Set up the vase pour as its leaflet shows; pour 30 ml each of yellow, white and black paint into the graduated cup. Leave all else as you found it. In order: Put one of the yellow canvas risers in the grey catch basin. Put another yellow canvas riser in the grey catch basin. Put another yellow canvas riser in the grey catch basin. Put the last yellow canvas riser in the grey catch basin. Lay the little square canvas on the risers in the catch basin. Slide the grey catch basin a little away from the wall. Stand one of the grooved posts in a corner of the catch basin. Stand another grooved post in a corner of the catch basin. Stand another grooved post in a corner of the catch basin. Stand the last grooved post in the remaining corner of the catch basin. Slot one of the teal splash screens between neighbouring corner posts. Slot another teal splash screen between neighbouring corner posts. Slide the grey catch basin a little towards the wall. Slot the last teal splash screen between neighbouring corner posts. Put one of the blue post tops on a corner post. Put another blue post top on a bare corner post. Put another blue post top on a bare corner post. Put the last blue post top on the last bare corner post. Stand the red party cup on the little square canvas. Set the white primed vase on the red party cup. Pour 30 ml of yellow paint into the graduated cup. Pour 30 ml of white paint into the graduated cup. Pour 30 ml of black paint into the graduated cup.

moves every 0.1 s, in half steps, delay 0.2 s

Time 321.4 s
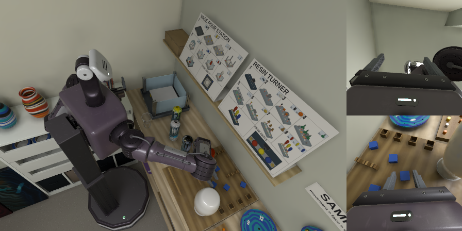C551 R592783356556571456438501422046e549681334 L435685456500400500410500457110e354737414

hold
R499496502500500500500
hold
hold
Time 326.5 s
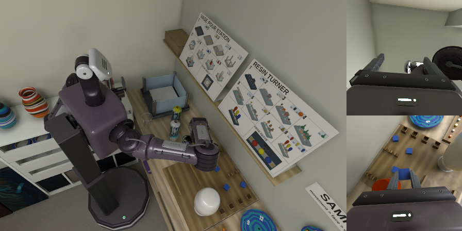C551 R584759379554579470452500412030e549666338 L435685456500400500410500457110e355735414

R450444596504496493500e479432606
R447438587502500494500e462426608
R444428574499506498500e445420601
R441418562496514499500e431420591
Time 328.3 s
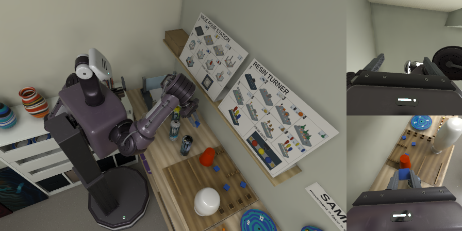C551 R558722417554575462443499418030e521626385 L435685456500400500410500457110e354736414

hold
B500500502
B500500509
B500500519
B501500528
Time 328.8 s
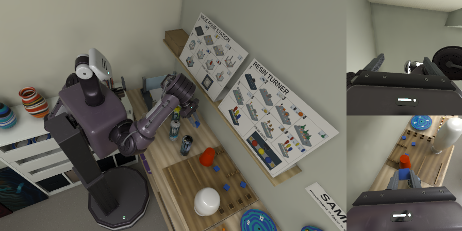C551 R558722417554575462443499418030e521626385 L434685456500400500410500457110e354736414

R498498499 B501500537
B501501546
B501501554
B501501560
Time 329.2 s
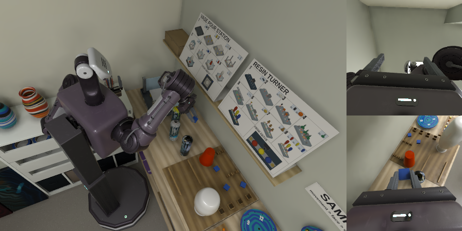C551 R555722428557575466450499413030e521626393 L429685457500400500413500450110e352736408

B501500566
B501500570
B501501574
B502501577
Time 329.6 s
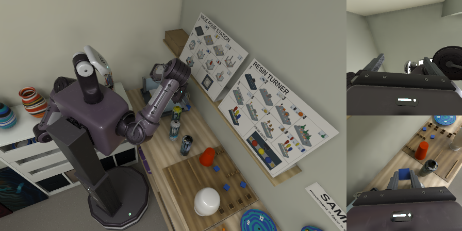C551 R544722451562575477467499406030e517626411 L415685457500400500424500435110e349736395

B502500579
B501500579
B501501578
B502501576
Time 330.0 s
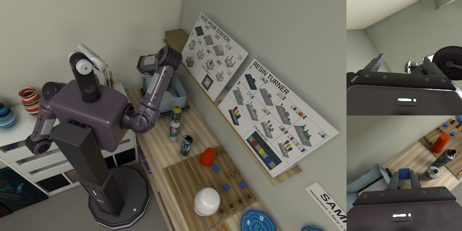C551 R525722478566575493490499401030e509626432 L398685453500400500442500419110e349736377

B502501573
B501501568
B501500562
B501500556
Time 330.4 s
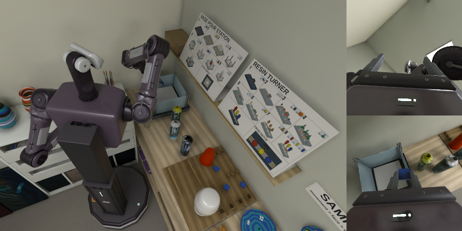C551 R500722500566575508514499401030e495626451 L383685445500400500462500407110e352735360

B501500549
B501501541
B501501532
B500500523
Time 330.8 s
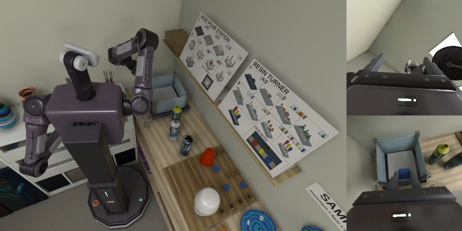C551 R479722511563575520531499405030e482626463 L373685437500400500479500402110e358735348

B500500514
hold
hold
hold
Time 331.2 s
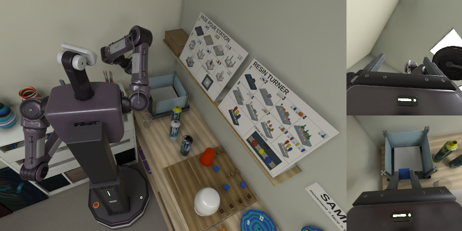C551 R468722515562575525538499407030e476626467 L368685433500400500487500401110e360736343

hold
hold
R509514514501492504500e506498498
R519528534505486509500e521502502
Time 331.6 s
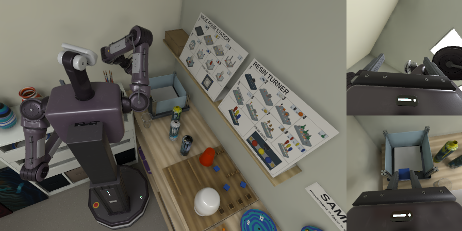C551 R469722515561575525538499408030e476626467 L369685433500400500487500401110e360736343

R538538555507488508500e538522520
R556542573506494505500e550546539
R567542582506502500500e552564547
R574538584507506496500e545570545
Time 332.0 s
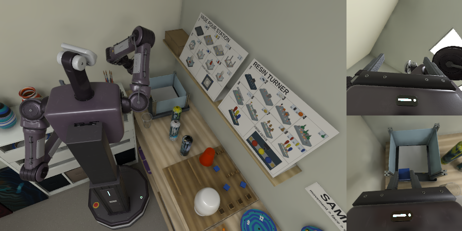C551 R473728523556577531544503410030e480627469 L368685433500400500487500401110e360736343

R577534581506508494500e535566537
R581528578505508494500e526562530
R586522574503506495500e524558524
R589514571500504494500e521556521
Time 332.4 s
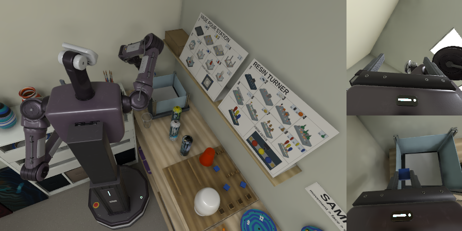C551 R489737541559575531541506409030e490641478 L369685434500400500487500401110e360735343

R592506566498502494500e524556518
R592504559496502495500e529562514
R581506546496500495500e526560511
R563512533496500495500e511554509
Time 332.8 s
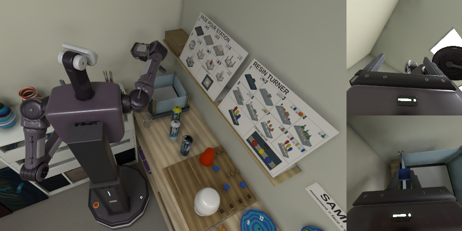C551 R508741558563572529538504408030e496654482 L369685433500400500487500401110e360735343

R534520517e505546509
R509524503e504534505
R499514498e501522504
R497502497e497510503
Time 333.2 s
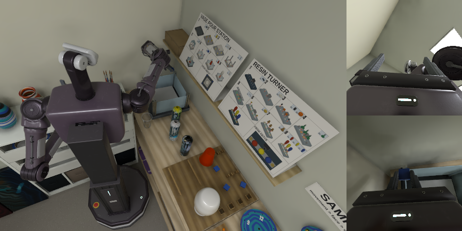C551 R522744566565571526537500407030e500665484 L369685433500400500487500401110e360735343

Re494502502
R497498497
hold
hold
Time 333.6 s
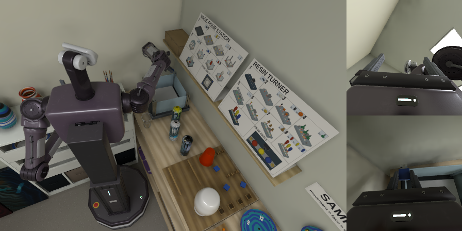C551 R523746566565571526537500407030e500667484 L369685433500400500487500401110e360735343

hold
hold
R496496495
hold
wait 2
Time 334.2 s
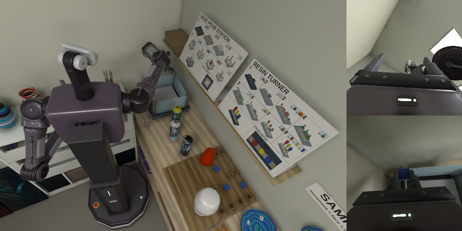C551 R522746566565571526537500407030e500667484 L369685433500400500487500401110e360735343

R499498498
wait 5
R514500504
R530502509
R532502509e505520503
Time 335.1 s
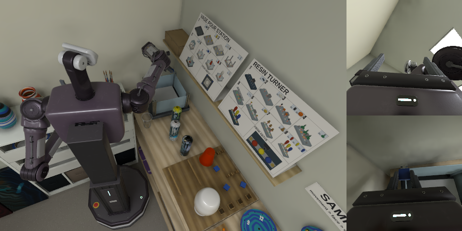C551 R522746566565571527538500407030e500667485 L369685433500400500487500401110e360735343

R528502508e503520503
R516500503e499514504
hold
hold
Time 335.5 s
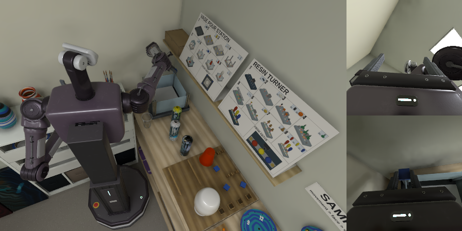C551 R529748569565571526537500407030e501670485 L369685433500400500487500401110e360736343

hold
hold
R499500496
R499504496
R499506496
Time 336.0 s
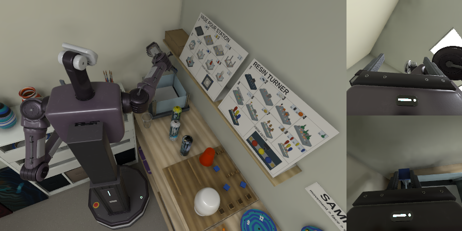C551 R529747569565571526537500407030e502671484 L369685433500400500487500401110e360735343

R499508496
R497508497
R497508497
R499510496
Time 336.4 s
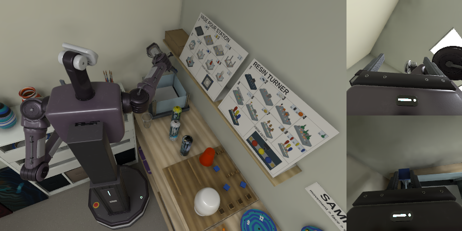C551 R529749569565571526537500407030e502671485 L369685433500400500487500401110e360735343

R499512496500502500500
R499514498e492520502
R499518498e499524503
R499520498e497518499
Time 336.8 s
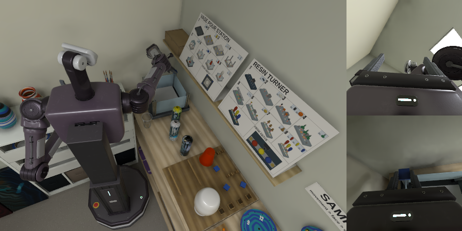C551 R529751569566570526537500407030e501673485 L369685433500400500487500401110e360735343

R499518496
R499522496
R499528498
R502530499
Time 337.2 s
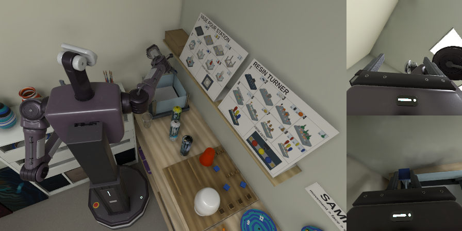C551 R529752569567570526536500407030e501675485 L369685433500400500487500401110e360736343

R503502501500500500500
R502504499497498503500
hold
R501504496
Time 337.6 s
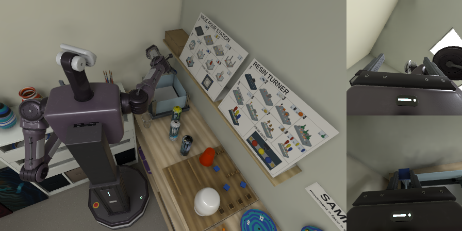C551 R529752569567569527536501407030e500676485 L368685433500400500487500401110e361736343

R500504494500500500500
hold
hold
R499498498500500500500
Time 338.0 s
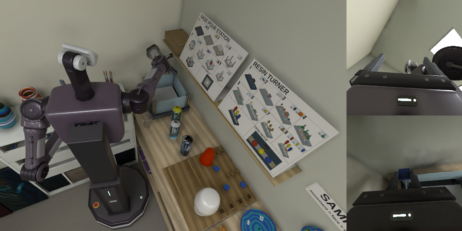C551 R529752569567570526537500407030e501675485 L369685433500400500487500401110e360736343

hold
hold
hold
R499498496500500500516
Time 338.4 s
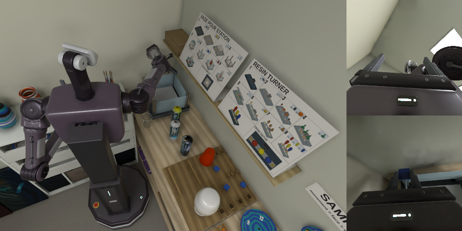C551 R529752569567570526536500407030e501675485 L369685433500400500487500401110e360736343

hold
hold
hold
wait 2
R498476492501498502500
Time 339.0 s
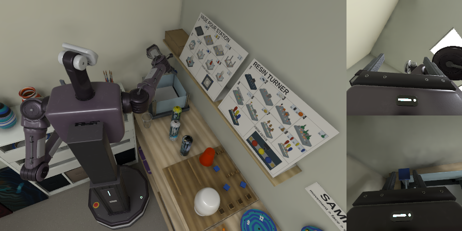C551 R529752569567570526536500407046e501675485 L369685433500400500487500401110e360735343

R491458486
R468466464502494508500
R444486440505486511500
R440488429510482514500
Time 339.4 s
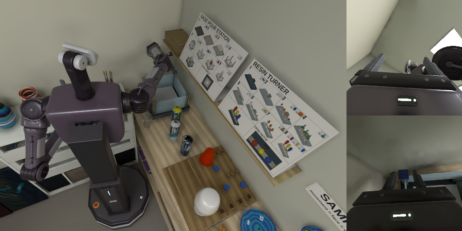C551 R528747567565571527538501407046e504672484 L369685433500400500487500401110e360735343

R443484425514478517500
R447478422515474521500
R451470415516470524500
R451460409518466526500
